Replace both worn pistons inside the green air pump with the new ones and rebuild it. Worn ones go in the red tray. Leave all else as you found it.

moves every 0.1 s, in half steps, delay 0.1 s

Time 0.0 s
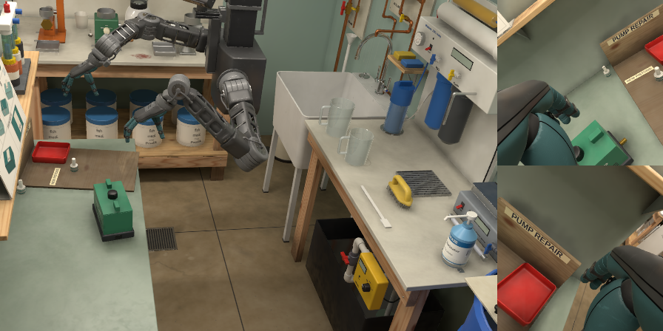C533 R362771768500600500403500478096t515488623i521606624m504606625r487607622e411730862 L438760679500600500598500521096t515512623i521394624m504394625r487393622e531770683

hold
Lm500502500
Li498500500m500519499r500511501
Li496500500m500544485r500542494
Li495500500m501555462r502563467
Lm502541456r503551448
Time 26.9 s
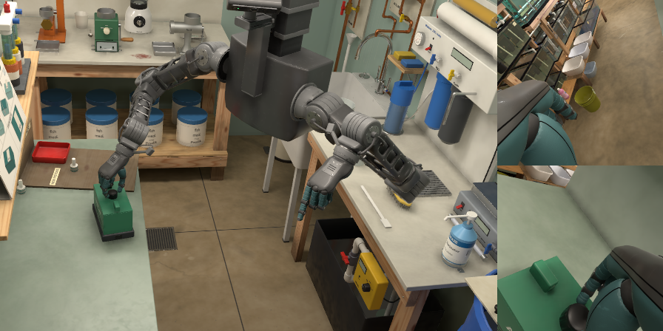C533 R417801650500600500433500426022t515521624i515572625m507543573r490540566e432750761 L565712535500600500568500574072t515512623i516395624m506456574r490460566e638721591

R500500498502606502500
R502502498502590502500e540558414
R504500499502550500500
R500500500
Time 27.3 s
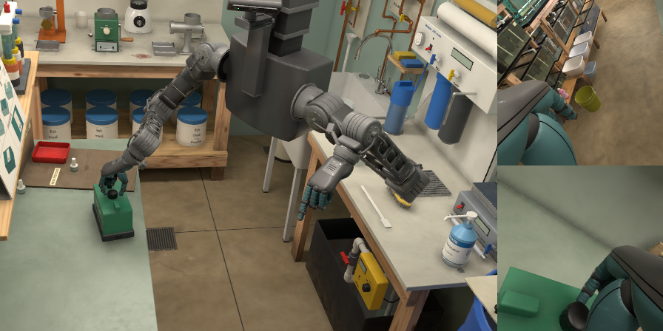C533 R417801650500600499400500495022t515521624i515572625m507543574r490540566e443766744 L565711535500600500568500574072t515512623i516395624m506456574r490460566e638721591

hold
hold
R500500498500498500500t500505500i500496500
R500500500500496500500
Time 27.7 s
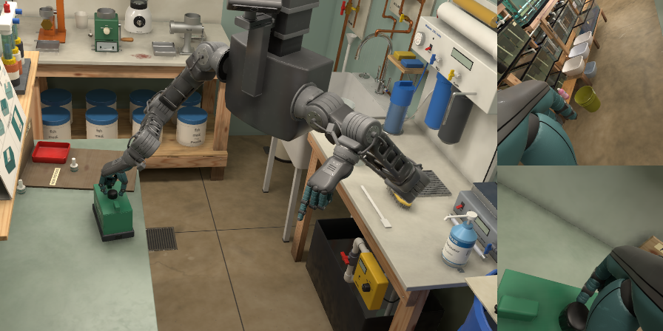C533 R417801650500600500400500497022t515521624i515572625m507543574r490540566e443767742 L565711535500600500568500574072t515512623i516395624m506456574r490460566e638721591

R500500500500496500500t500505500i500495500
R502500500500490500500t499500500i500499500
R500500500500454500500t500504499i500495499
R500502500500416500500t500509498i501490498m500500497r500500497
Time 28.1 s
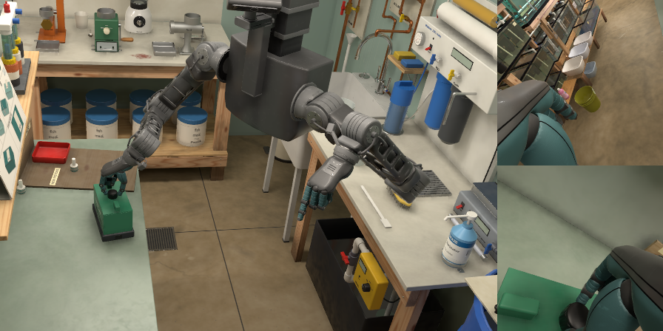C533 R417801650500600500401500489017t515525625i515571626m507543574r490540566e443766743 L565711535500600500568500574072t515512623i516395624m506456574r490460566e638721591

R500500502500400498500t501513497i502486497
R502498500500396498500t500513497i502487497m500500497r500500497e448412575
R502500500500394498500t500514496i502486496m500500497r500500497
R500500500498396498500m500500497
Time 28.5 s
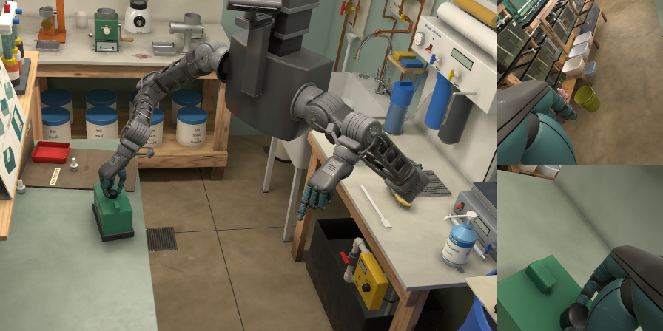C533 R417801650500600501434501425014t516527624i515568625m507543570r490540563e434753759 L565711535500600501568500573072t515512623i516395624m506456574r490460566e638721591

R500500500498406498500m500500497r500500497e448410516
R500498500498416498500t500512497i501489497m500500497r500501497e447414497
R498498500498424498500t500506499i500495499m500500497e459434483
R498500500498426498500t500508499i501494499m500500497r500501498
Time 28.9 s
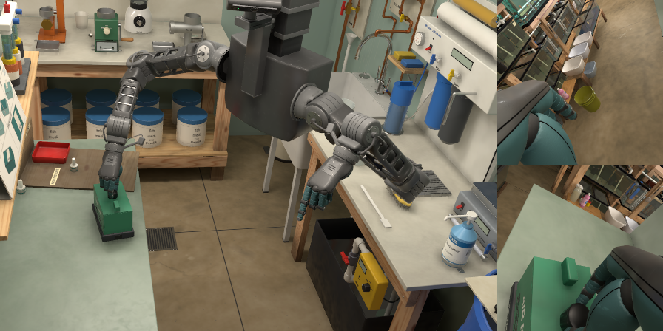C533 R417801650500600501495501400014t516526624i515568625m507544566r490541559e423734763 L565712535500600501568500574072t515512623i516395624m506456574r490460566e638721591

R498500500500428500500t500510498i501492499m500501498r500501498
R500500500500424500500t499511497i502490498m500501498
R500500498500414498500t499512497i502488497r500501499
R500500498500404498500t498514496i502486496m500501499r500501499
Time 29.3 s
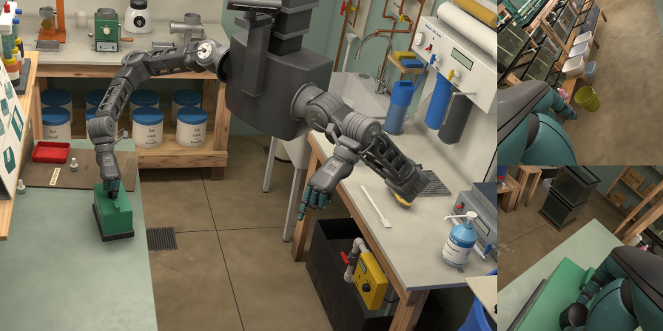C533 R417801651499600500541501409015t517527624i515568625m507544564r490542557e419731757 L565711535500600501568500574072t515512623i516395624m506456574r490460566e638721591

R500500498500398498500
R500500498502396498500e487520407
R502500498502394498500i502487497
R502498498502394500500e490500402
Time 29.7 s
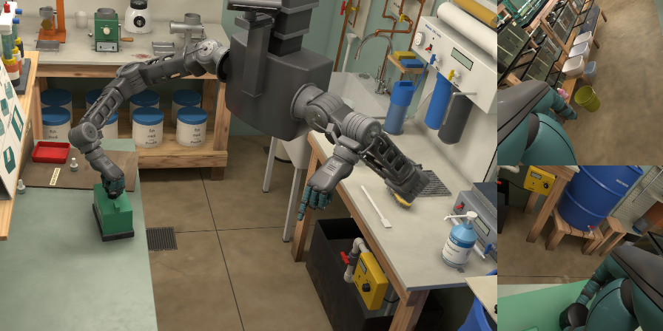C533 R417801651500600499591500459015t517526624i515567625m507545563r490543556e417737741 L565712535500600500568499574072t515512623i516395624m506456574r490460566e638721591

R502498498502394500500
R502500498502406498500
R502500498502444498500
hold
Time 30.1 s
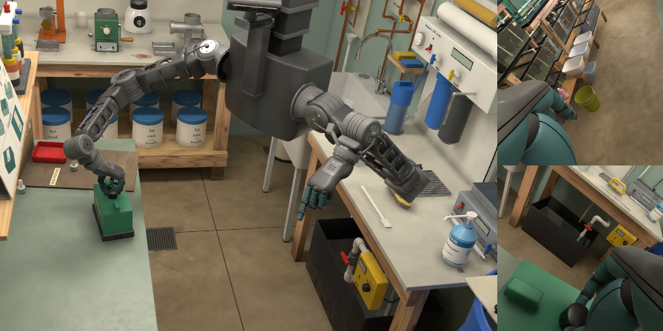C533 R416801650500600499593500536015t516526624i516567625m507545563r490543556e416737723 L565711535500600500568500574072t515512623i516395624m506456574r490460566e638721591

hold
hold
Rt499509498i501492498
R504500499502510500500t499502500i500498500
R504500499500546500500t500498500i500502500
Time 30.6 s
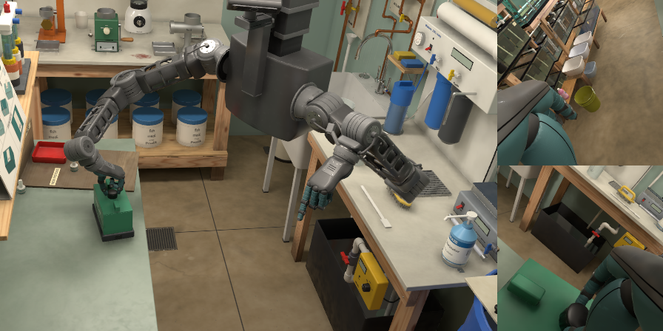C533 R416801651500600500592500539015t516526624i516568625m507545563r490543556e416737721 L565711535500600501568500574072t515512623i516395624m506456574r490460566e638721591

R502500498500584502500t500497500i500504500e498498567
R502500500502600500500
R502500502500604500500
R502502500500606500500
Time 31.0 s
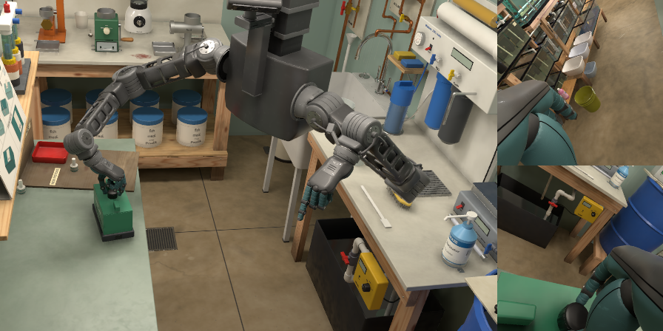C533 R417801650500600500599500489021t516522624i516571625m507545563r490543556e416736733 L565711535500600501568500574072t515512623i516395624m506456574r490460566e638721591

R500500502500606500500t500499500m500499502r500499502
R500500500498600500500m500499503e508468581
R502500500498594502500r500499502
R502500500500588502500m500499504r500499504
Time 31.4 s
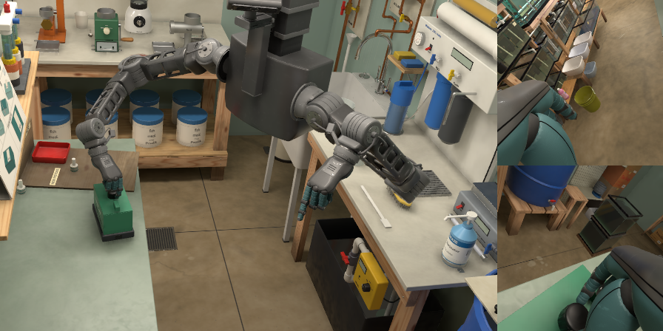C533 R417801650500600501564500423021t516522624i516572625m507544565r490542557e417732752 L565711535500600501568500573072t515512623i516395624m506456574r490460566e638721591

R502500500500580500500t499500500m500500506r500499505
R502500498498574500500m500500506r500499506e518508532
R502500498498574500500m500500505r500499505e529538526
R504500499500576500500e539560520
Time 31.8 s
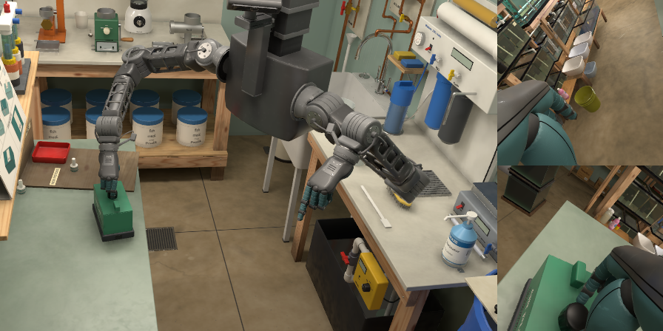C533 R416801650500600501509501400021t515522624i516572625m507544571r490541563e420729761 L565711535500600501568500574072t515512623i516395624m506456574r490460566e638721591

R500498498500582502500e551582509
R498500500500592502500m499500501e557594491
R498502500500602502500
R496500499500606502500
